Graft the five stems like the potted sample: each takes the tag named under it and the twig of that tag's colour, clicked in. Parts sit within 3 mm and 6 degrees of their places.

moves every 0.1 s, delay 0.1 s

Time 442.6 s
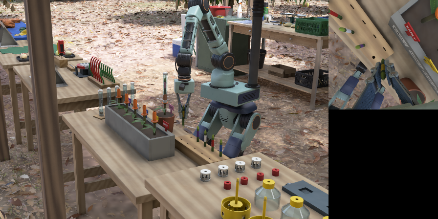C518 R526668748500600500400500494011e547539810

R474477500500518500500
R475478500500517500500
R475478500501517500500
R476477499501517501500
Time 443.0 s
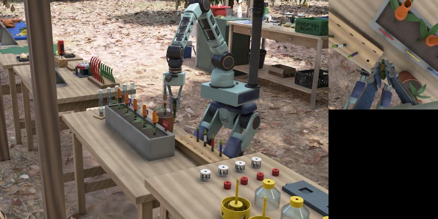C518 R515658748501600500402501520011e548538813

R476477499500518501500
R476477500500518500500
R475478500500518500500
R474478499500518500500e494503501
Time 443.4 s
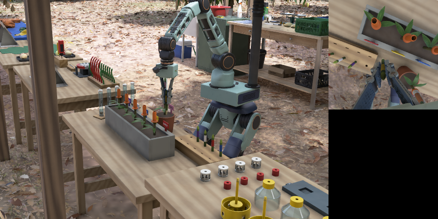C518 R504648748501600500411500546011e548538813

R475478499500517500500e493503501
R475478500500517501500
R474479500500518501500
R474480499500518500500
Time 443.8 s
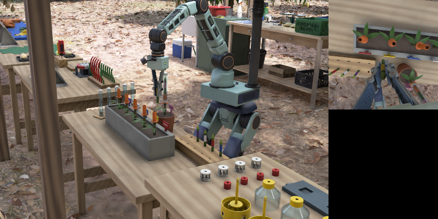C518 R493638748500600500426500568011e545539813

R472483500501517500500
R472487500501517500500
R475499500500515501500
R482510500500511501500
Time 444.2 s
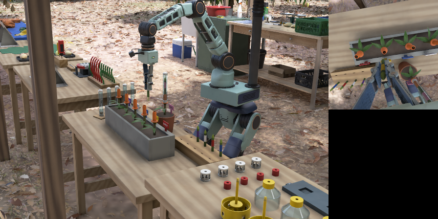C518 R481632748501600501447500585011e541543810

R491510499500506500500
hold
hold
R500500501500500501500
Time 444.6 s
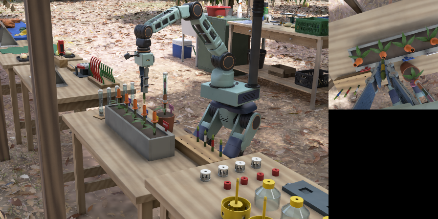C518 R478635748501600501453500588011e537546808

hold
R500500500
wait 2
R500502500
R500506499
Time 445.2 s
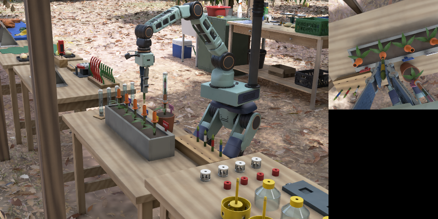C518 R478635748500600501453499588011e538545809

R500513499
R500519500
R500518501
R501513500
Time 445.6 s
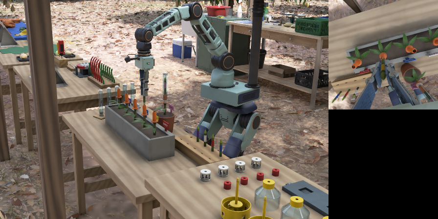C518 R478640748500600501453499588011e537546808

R501506500
hold
hold
hold
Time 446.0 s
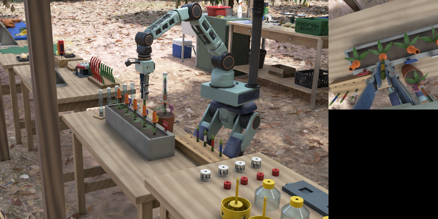C518 R478644748500600501453499588011e536547807

R500503500
R500505500
hold
R500501500
hold
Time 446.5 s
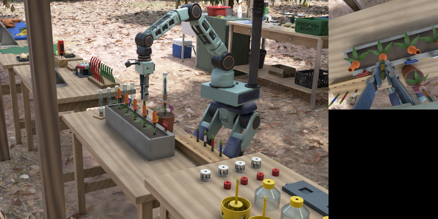C518 R478645748500600501453499588011e536547807

hold
R500500500500500500511
hold
hold
hold
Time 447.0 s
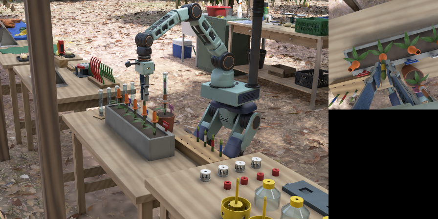C518 R478645748500600501453499588021e536547807

R500492500
R500478500
R500464500
R500456500499500500500
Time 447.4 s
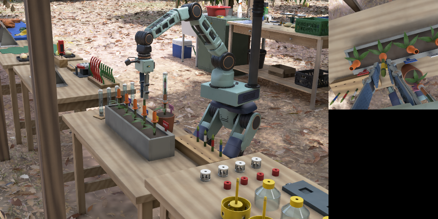C518 R478641748500600501453499588022e537546808

R500463500
R500481500500500499500
hold
hold
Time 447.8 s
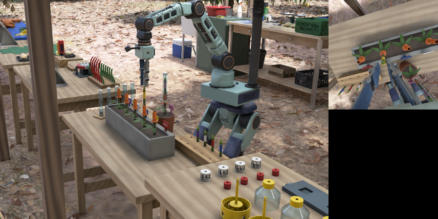C518 R478626748500600500453500588022e540544809

hold
R500500500500500500478
hold
hold
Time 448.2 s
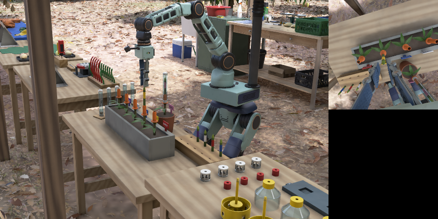C518 R478627748501600500453500588021e539544809

hold
hold
hold
R500503500
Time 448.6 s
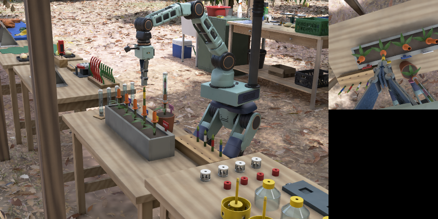C518 R478627748501600500453500588000e539544809

R500507500
R499511500
R499513500
R500515501
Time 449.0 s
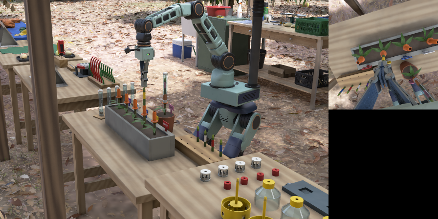C518 R478628748500600500453500588000e539544809

hold
R500510500
R500501500
R500497500
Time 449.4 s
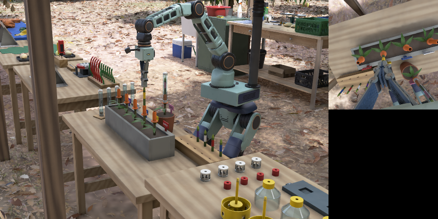C518 R478628748500600500453500588000e539544809

hold
R500497500
hold
hold
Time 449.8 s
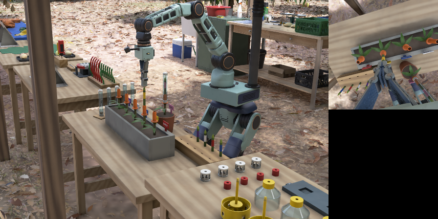C518 R478627748501600500453500588000e539544809

R500500500500500500522
hold
hold
hold
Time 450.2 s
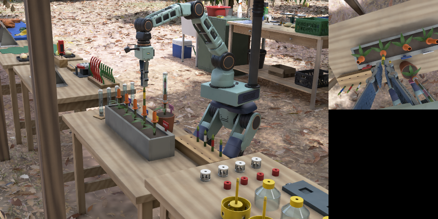C518 R478627748501600500453500588015e539544809

hold
hold
R500511500
R500531500
R500534501e493505501
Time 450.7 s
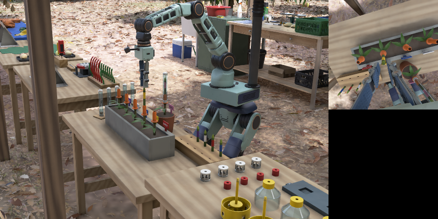C518 R478629748501600500453500588022e539544809

R500518500
hold
hold
R500500500
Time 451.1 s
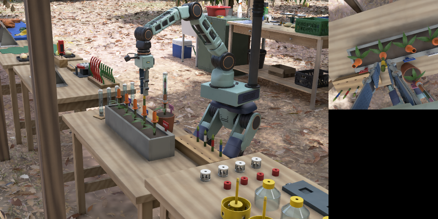C518 R478638748501600500453500588022e537546809

R500500501500500500487
hold
R500500500
hold
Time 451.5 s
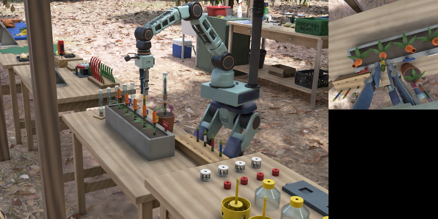C518 R478638748501600500453500588013e537546809

hold
R500499500
R500498500
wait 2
R500498500500500501521
hold
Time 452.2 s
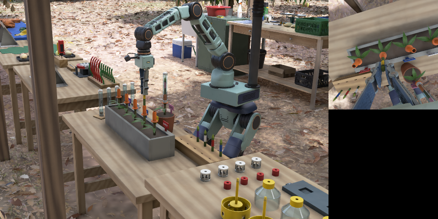C518 R478638748501600500453500588011e537546809

R500499500500500500500
hold
hold
hold
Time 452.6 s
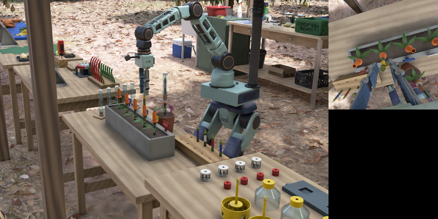C518 R478637748500600500453500588032e537546809

R501496500500496500500
R500487500500488500500
R500478500500483500500
R500473500500481500500
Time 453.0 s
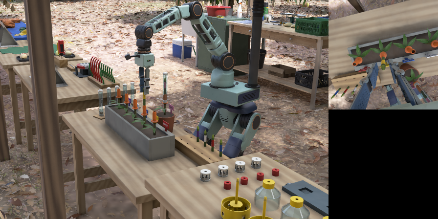C518 R478635748500600500446500584032e538545809

R507470497500481500500
R520468490500482500500
R533477483500482500500
R542493477500482500500
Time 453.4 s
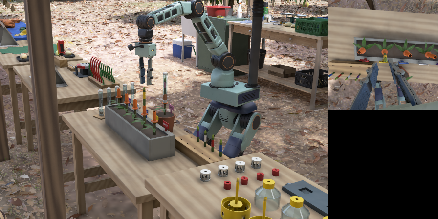C518 R481622746500600500425500566032e541543811

R546509476501482499500
R547516476501482499500
R546520476500482500500
R543522477499482500500
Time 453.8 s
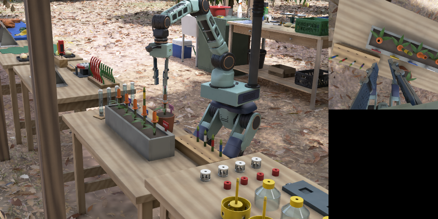C518 R501623736500600501410500543032e547540809

R544524477500482499500
R543525478500483499500e501504490
R543526477500482500500e500505488
R542527478499482500500
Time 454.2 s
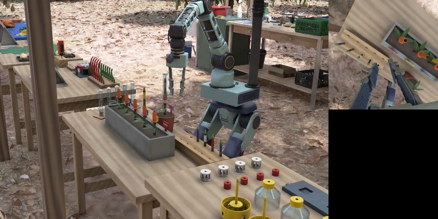C518 R520634726500600501402500518032e550540805

R541529479499482499500
R541530479500482499500
R540530479500482500500
R541532479500482500500
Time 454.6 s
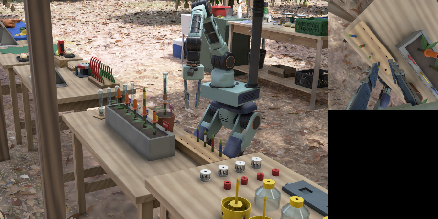C518 R538646717500600501400501490032e550543797

R538533481499483500500
R535534481499483499500
R529531485499485499500
R521528489499489500500
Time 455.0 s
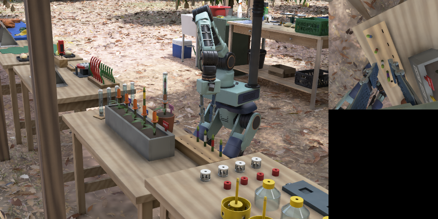C518 R555661708500600501407501464032e550550786

R512520494500493500500
R504509497
hold
R500499501
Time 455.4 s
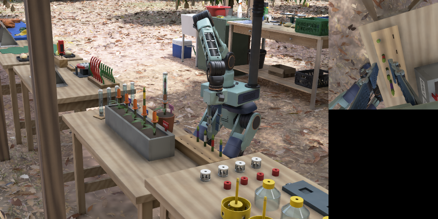C518 R561669705501600501411501453032e551555780

hold
R500508500
R500524500
R500536500
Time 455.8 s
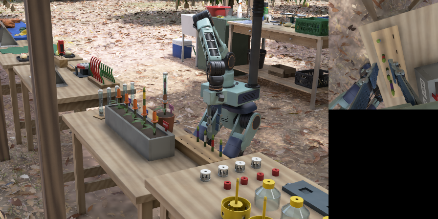C518 R561670705501600501411501454032e550555780

R500538500
R500534500
R501527500499500500500e495514491
R500519500
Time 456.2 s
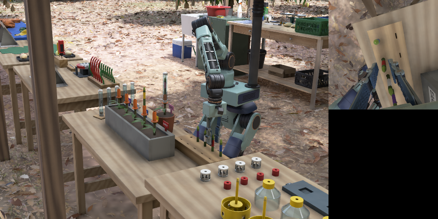C518 R561686705501600501411501454032e549562774

R499509500
hold
hold
hold
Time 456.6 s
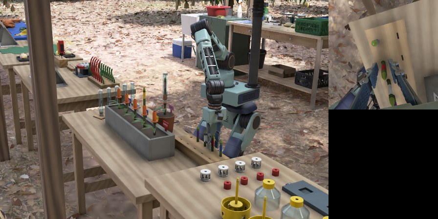C518 R561691705501600500411501454032e548565772

hold
R500500500500500500477
hold
hold
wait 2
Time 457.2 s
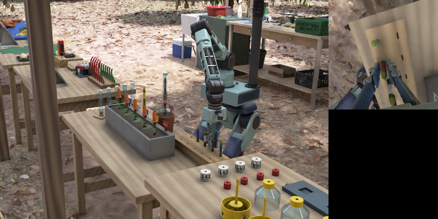C518 R561691705501600500411501454014e548565772

hold
R500494500
R500483500
R500473500500504500500
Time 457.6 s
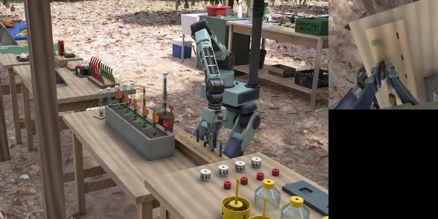C518 R561690705501600500411501454011e548565773

R500467500500512500500
R501473500500513500500
R501486500
R500498500
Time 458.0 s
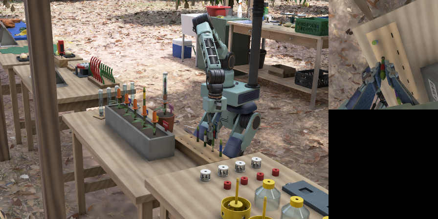C518 R561678705501600500406500465011e550558777

hold
hold
R487493503500508500500
R474486507500515500500
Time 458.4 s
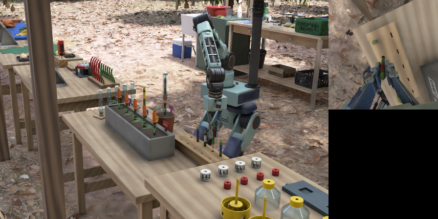C518 R561677705501600500406501466011e551558777

R467481509500518500500
R469480508501517500500
R469477507500518500500
R470477507500518500500
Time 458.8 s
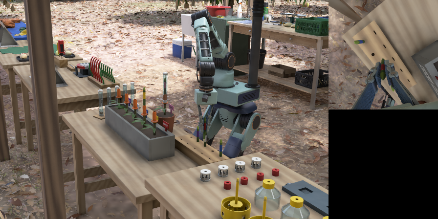C518 R549670708501600500401501490011e549554783

R471478508500518500500
R471477507501518500500
R471476507500518500500
R471477508500518500500
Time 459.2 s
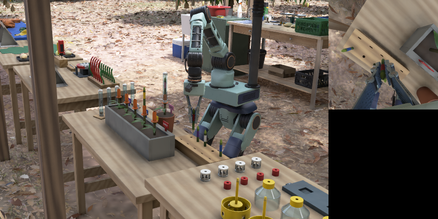C518 R536660711501600500402501517011e548550789

R471477508500518500500
R471477507501517500500
R471477507501517500500
R471478507500517500500
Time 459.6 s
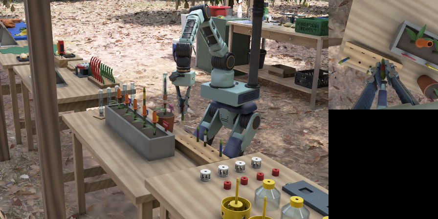C518 R523649715501600500410501543011e547547793

R471478507500518501500
R470478508500518501500
R470479508500517500500
R468480508500518500500
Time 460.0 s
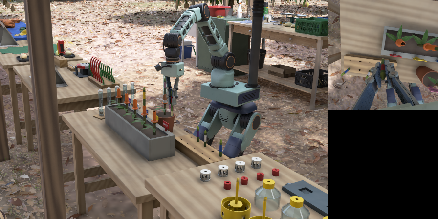C518 R511640718501600500424501566011e546547795

R468484508500518500500
R468488508501517500500
R473499507500514500500
R481511504500511501500
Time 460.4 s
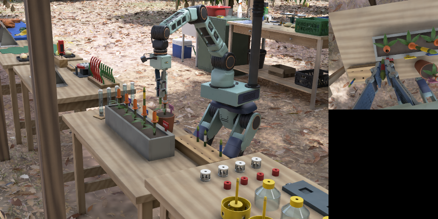C518 R496632721501600500444501583011e542549795

R491510502500506501500
R497503500
R500500501500500500500
R500500500
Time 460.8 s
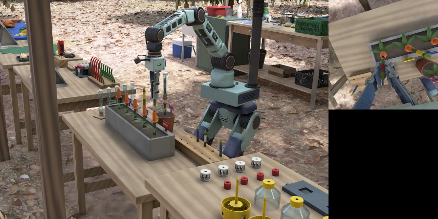C518 R491635723501600500453501588011e540551794

hold
hold
hold
R500503500
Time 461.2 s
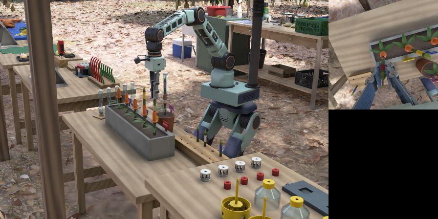C518 R491635723501600500453501588011e540551794

R500506500e496501502
R500513500
R499519500
R500518499
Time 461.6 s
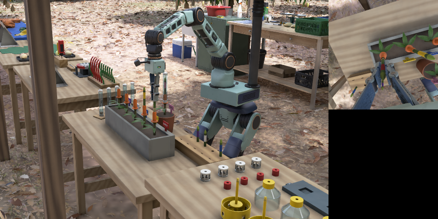C518 R491639723501600500453501588011e539552794

R500512500
R500506500
hold
hold
